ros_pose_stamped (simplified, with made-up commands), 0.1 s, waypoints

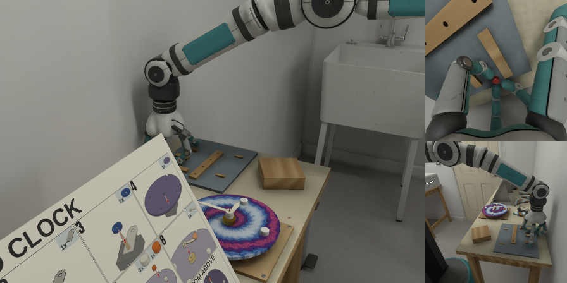R 768 148 8, 0 -1 -100, 99 16 0, 22, tips 0 -19 132, 111 -36 131, 11 15 132, -11 15 132, -111 -36 130. Base. Camera 192 906 524, 45 -78 -43, -86 -50 1
pose: {position: {x: 0.7682, y: 0.1481, z: 0.0076}, orientation: {x: 0.649, y: 0.761, z: -0.002, w: 0.002}}
gripper: {position: 0.0216}
thumb: {thumb_x: 0.0000, thumb_y: -0.0192, thumb_z: 0.1325}
index: {index_x: 0.1110, index_y: -0.0360, index_z: 0.1310}
middle: {middle_x: 0.0109, middle_y: 0.0151, middle_z: 0.1323}
ring: {ring_x: -0.0106, ring_y: 0.0151, ring_z: 0.1323}
little: {little_x: -0.1114, little_y: -0.0364, little_z: 0.1305}
base: {forward: 0.0000, left: 0.0000, turn_left: 0.000}

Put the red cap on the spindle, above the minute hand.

pose: {position: {x: 0.7684, y: 0.1481, z: 0.0079}, orientation: {x: 0.647, y: 0.762, z: -0.001, w: 0.001}}
gripper: {position: 0.0218}
thumb: {thumb_x: 0.0000, thumb_y: -0.0184, thumb_z: 0.1323}
index: {index_x: 0.1128, index_y: -0.0364, index_z: 0.1292}
middle: {middle_x: 0.0110, middle_y: 0.0152, middle_z: 0.1322}
ring: {ring_x: -0.0105, ring_y: 0.0154, ring_z: 0.1320}
little: {little_x: -0.1136, little_y: -0.0371, little_z: 0.1283}
